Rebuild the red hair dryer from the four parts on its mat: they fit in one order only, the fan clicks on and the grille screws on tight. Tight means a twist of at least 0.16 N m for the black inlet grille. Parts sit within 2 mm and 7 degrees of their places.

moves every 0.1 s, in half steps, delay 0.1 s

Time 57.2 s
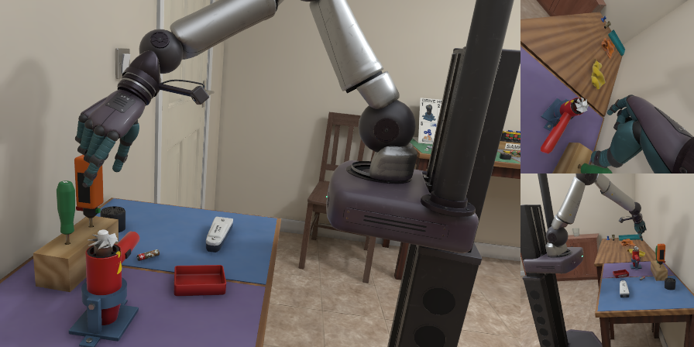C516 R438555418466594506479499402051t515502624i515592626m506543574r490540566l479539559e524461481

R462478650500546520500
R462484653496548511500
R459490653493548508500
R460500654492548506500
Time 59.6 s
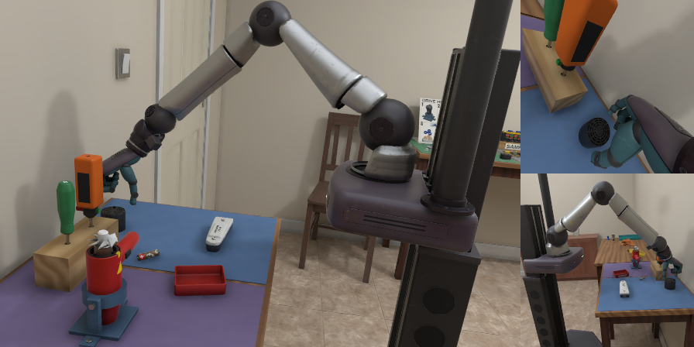C516 R417599490500600500407500464051t515502624i515591626m506543574r490540566l479539559e505486499

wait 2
R502508499t500504500i500498500
R502516499t500509501i500493501m500500498r500500498l500500499
R502524499t500504500i500498500m500500499r500500499l501500500
R502524499t500508500i500493500m500500499r500500499l500500499
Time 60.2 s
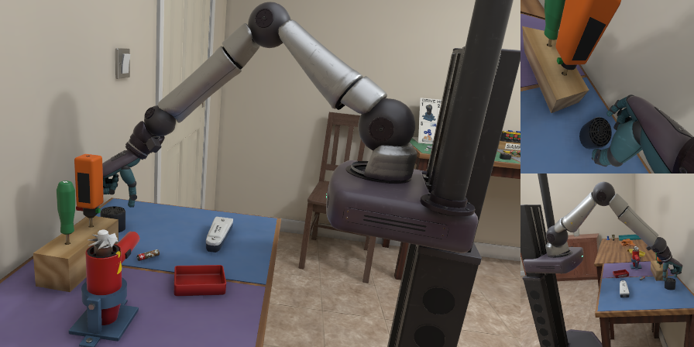C516 R417600489500600500407500464043t515507624i515587626m506544573r490540565l479539559e505487499

R502526499t500498500i500502499m500500501r500500501l500500501
R503526500t500497500
R501520502
R501516502
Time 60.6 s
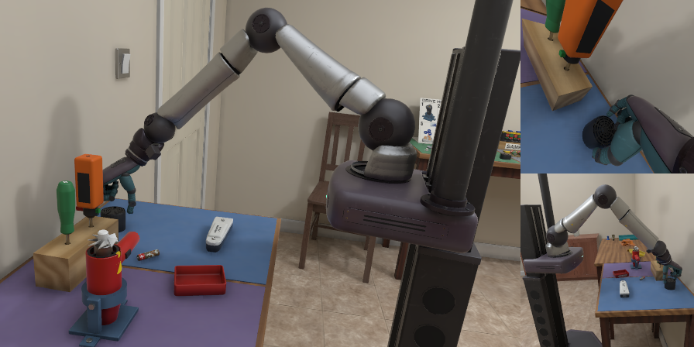C516 R417605489500600500407500464044t515507624i515588625m506543574r490540566l478539560e503490501

hold
R503506500
hold
hold
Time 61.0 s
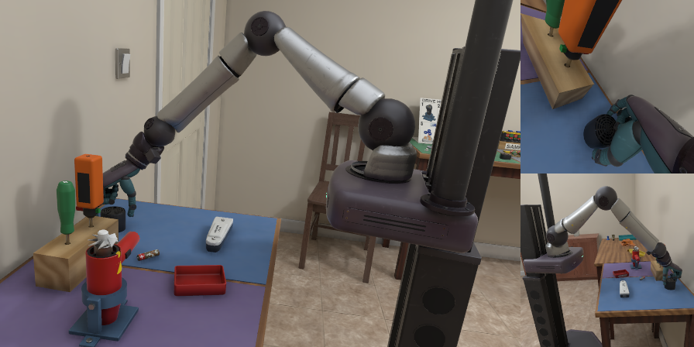C516 R417606489500600500407500464045t515506624i515588625m506544574r490540566l478539560e503491502

hold
Rt500505500i500494500
hold
Rt500505500i500494500
Rt500504500i499495500
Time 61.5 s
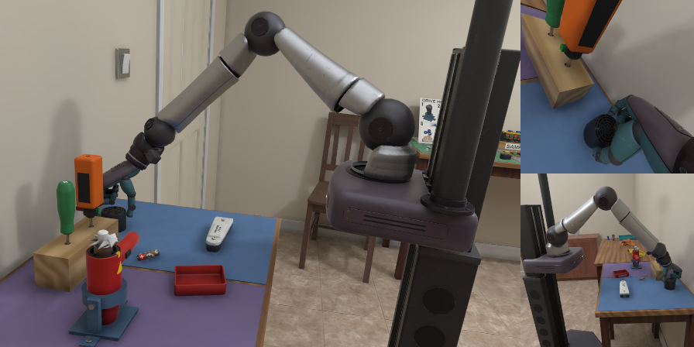C516 R417607489500600500407500464039t515510624i515583625m506544574r490540566l478539560e503492502

Rt501500500i500498500
Rt501506500i501494500m500500499r500500499l500500499
Rt500512499i501488499m500500497r500500497l501500497
Rt500515499i501486499
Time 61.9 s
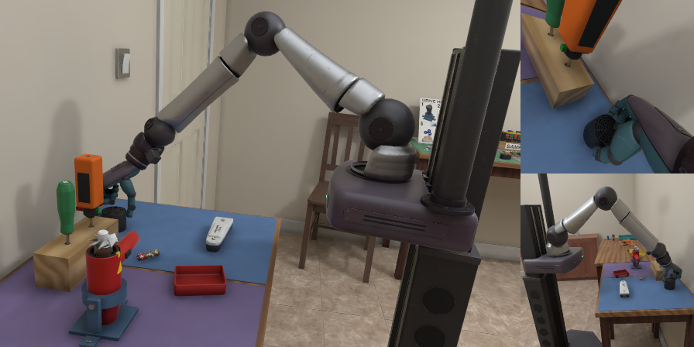C516 R417607489500600500407500464037t515510624i515582625m506544573r490540566l478539559e503492502

Rm500500497r500500497l501501497
R502490499t501516498i502485498m500500497r500500497l501500498
R502480499i501485498m500500497l500500498
R502466499m500500497r500500497l500500498
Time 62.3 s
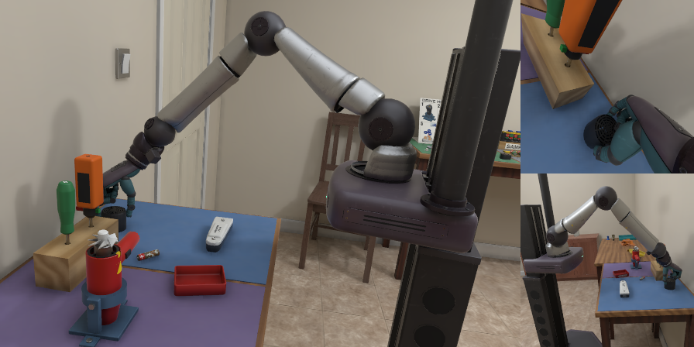C516 R417606489500600500407500464036t515512624i516581625m506544569r490540562l479540556e503491502

R503458500
R503466500m500500497r500501497l500501498
R501478502
Rm500500497r500501498l500501498
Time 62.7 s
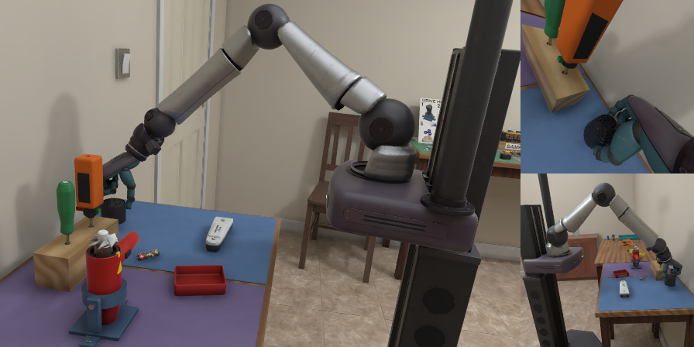C516 R417601489500600500407500464036t515512624i515581625m506544566r490541559l478540553e504488500

R501496502
hold
Rm500501499r500501499l500501499
R503486500
R503466500501496502500t500516498i502484498m500501499
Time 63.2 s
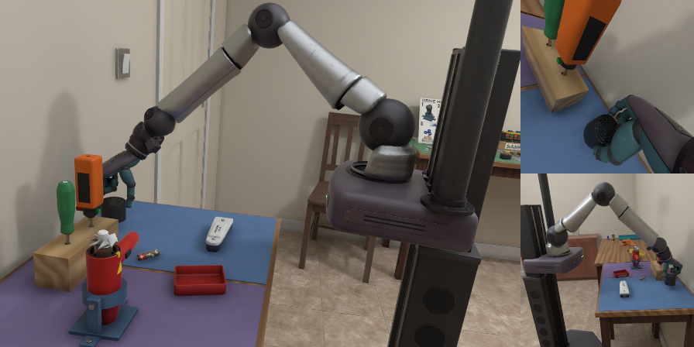C516 R417600489500600500407500464036t515512624i515581625m506544563r490541557l478541551e505487500

R503438498510488503500r499501499
R505412494521478504500
R507396490535470507500
R510388483549464509500
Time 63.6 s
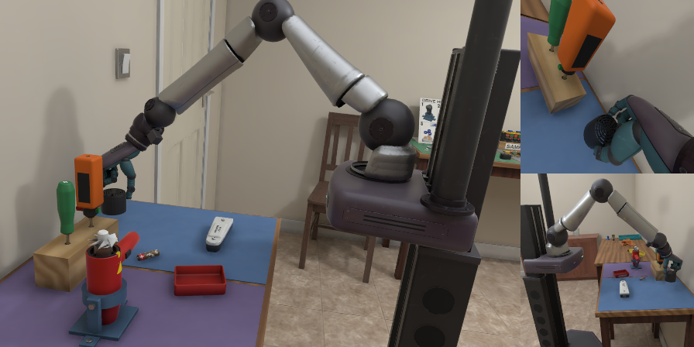C516 R417593489499600504409501459036t514512624i515581625m506545563r490543556l478542551e507482497

R513388480559460509500
R516388475564456505500
R523384468559450499500e548434394
R532378456547442490500e554442422
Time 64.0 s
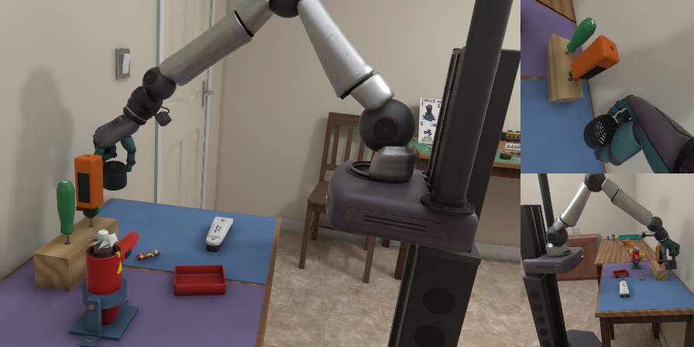C516 R418575487490594531419511442036t514512624i516581625m506545562r490543556l478542551e514469483

R544380442531436482500e560450453
R559392426519432476500
R573418411511428472500
R582448396508426471500
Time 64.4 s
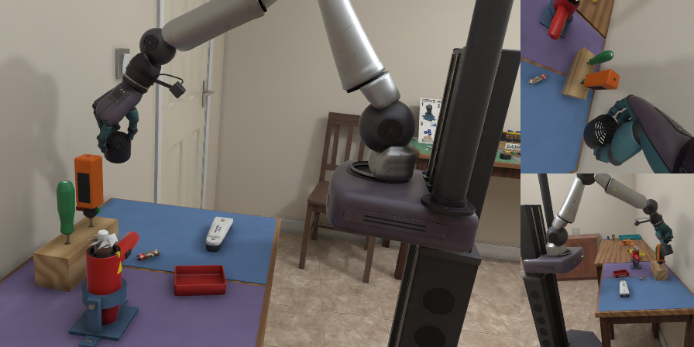C516 R424556480483587547443530423036t514512624i516581625m506545562r490543556l478542551e523460473

R582472386508426471500
R579488379508426471500
R572496372510426473500
R561500367509424476500
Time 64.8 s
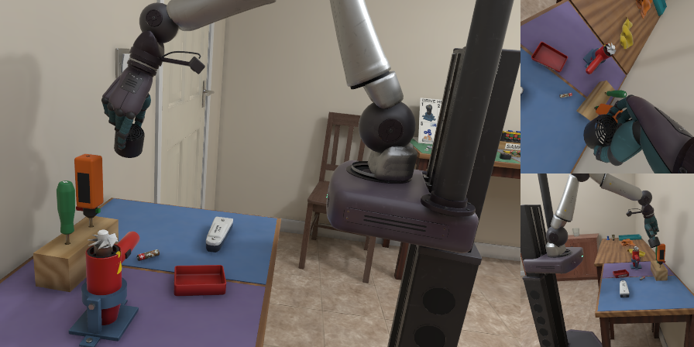C516 R436550462477587544483541410036t514512624i516581625m506545562r490543556l478542551e529457471

R550500360510424477500t502516499
R537500355512424479500
R524500355505426476500
R511500357494432472500
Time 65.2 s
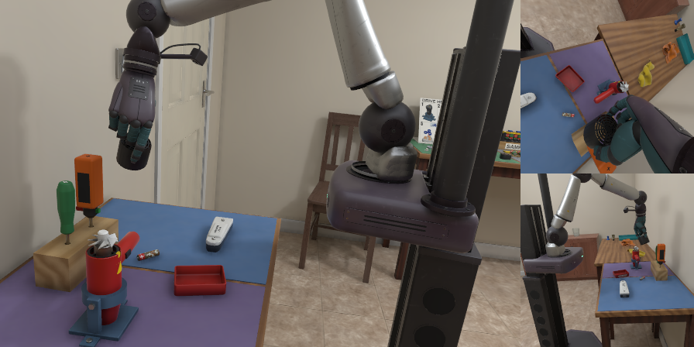C516 R444550440471587539526546415036t515512624i516581625m506545562r490543556l478542551e527458466

R499500368481438464500
R493504380471444457500
R489512391464450452500
R490524396464456452500
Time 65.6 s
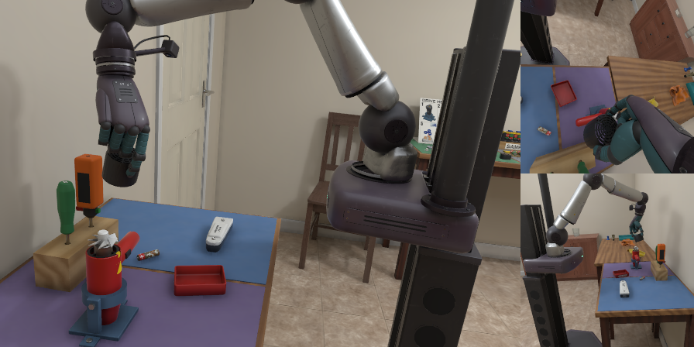C516 R445550418476594523562534429036t515512625i516581625m506545562r490543556l478542551e513468461

R491538412469462458500
R495554434477468470500
R499560458486478481500
R500558480
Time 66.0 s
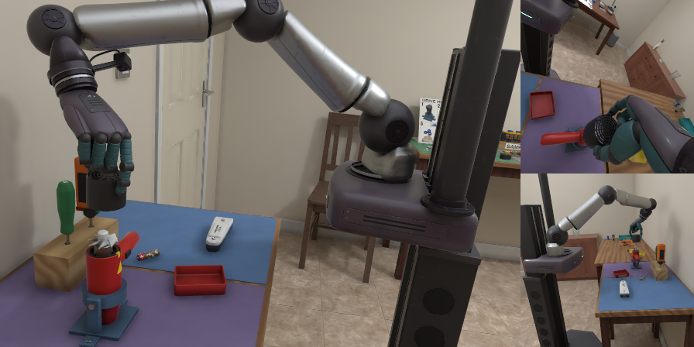C516 R444556402497600503582505442036t515512625i516581625m506545562r490543556l478542551e497487455

R502548493
R502538499
R503526500
R503516500
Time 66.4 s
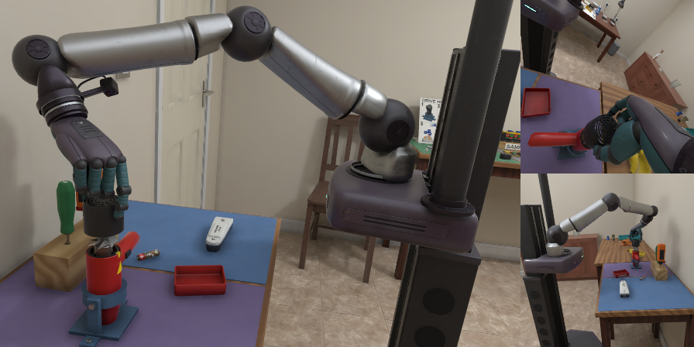C516 R444564399501600500585499447036t515512625i516581625m506545562r490543556l478542551e493495453

R504508502
hold
hold
hold
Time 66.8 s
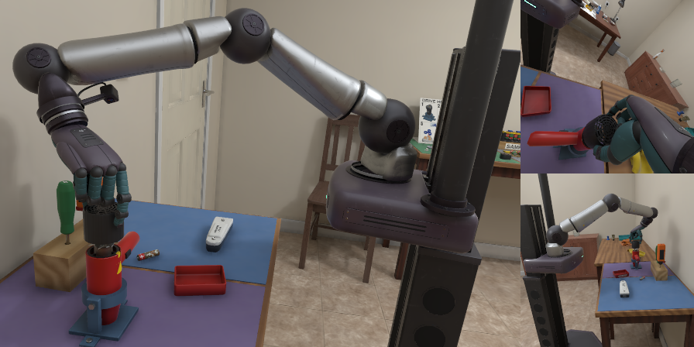C516 R444567399501600500585500447036t515512625i516581625m506545562r490543556l478542551e493495453

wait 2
R503500500
R502500499500498503500
R502504499
R503508500
R503510500
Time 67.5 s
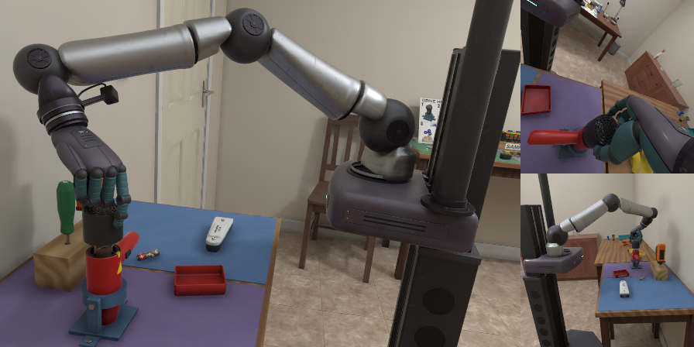C516 R444567398500600500585500447036t515512625i516581625m506545562r490543556l478542551e493495453

R504512502
R504514502
R504514502
R501514502
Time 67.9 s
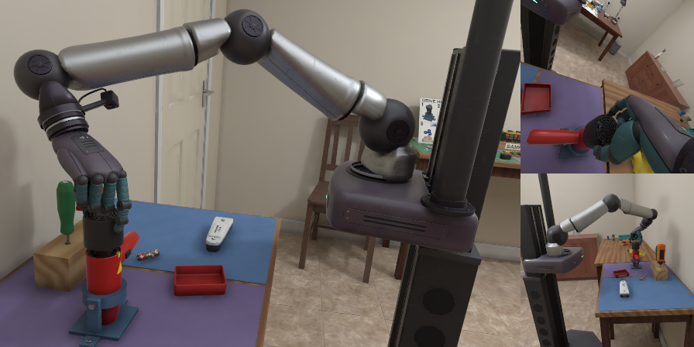C516 R444570398500600500585500447036t515512625i516581625m506545562r490543556l478542551e492496453

R501512502
R501512502
R503512500
R504514502
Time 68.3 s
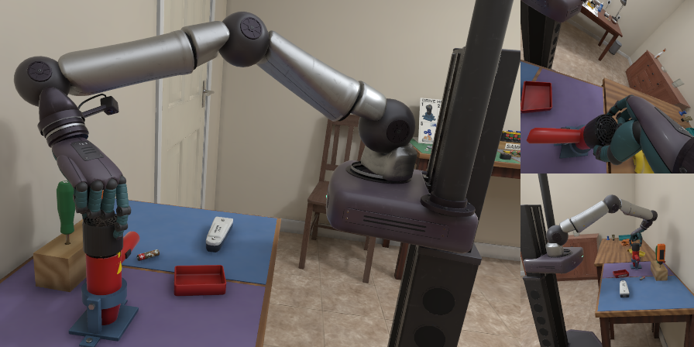C516 R444572398500600500585500447036t515512625i516581625m506545562r490543556l478542551e492497453

R504514502
R504512502
hold
hold
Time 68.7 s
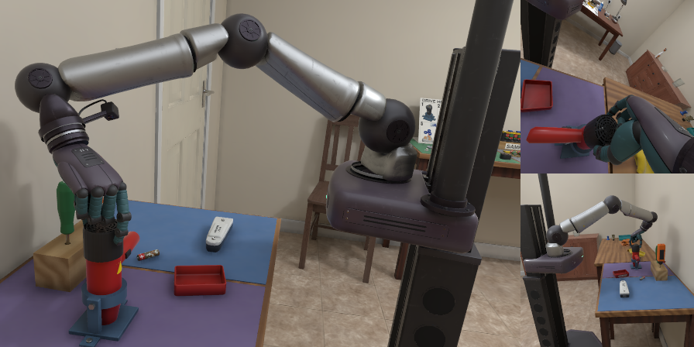C516 R444574398500600500585500447036t515512625i515581625m506545562r490543556l478542551e492498453

hold
R501500502500546500500e514466522
R501500502500592500500
R501500502500630500500
R500500503500644500500
